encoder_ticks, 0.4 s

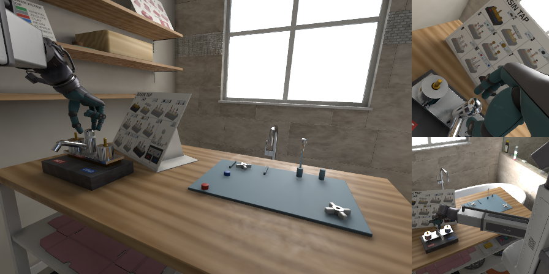R joints -52 90 128 -26 -63 47, 532 515 150, 0 0 -100, 98 19 0, 41, tips 14 20 121, 24 75 123, 6 77 123, -8 29 69, -17 31 61. Torso joints 705. Base. Camera 201 -141 273, 83 52 -22, 54 -84 3
1458,3077,128,1747,1327,2584,41,14,20,121,24,75,123,6,77,123,-8,29,69,-17,31,61,705,0,0,2048

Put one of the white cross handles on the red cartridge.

1461,3096,128,1762,1318,2562,38,15,21,122,24,74,123,6,74,123,-9,31,78,-18,33,71,705,0,0,2048
